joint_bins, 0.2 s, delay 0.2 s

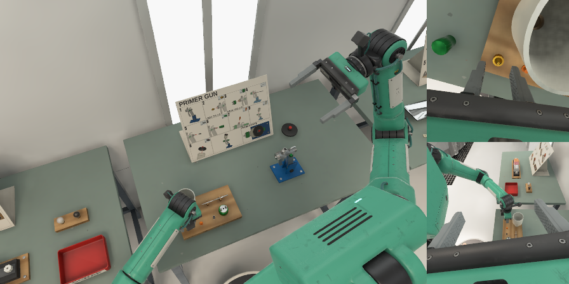R joints 51 56 5 122 -49 88 -19, 388 -262 636, 9 92 -39, 99 -5 10, 110. L joints 39 29 -66 108 -133 97 65, 464 92 65, 0 0 -100, -3 -100 0, 38. Torso joints 817. Base. Camera 114 189 1180, 46 -29 -84, -55 -84 -1

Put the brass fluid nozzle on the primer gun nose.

128 128 128 128 128 128 128 255 126 128 127 124 126 124 127 89 128 128 128 128
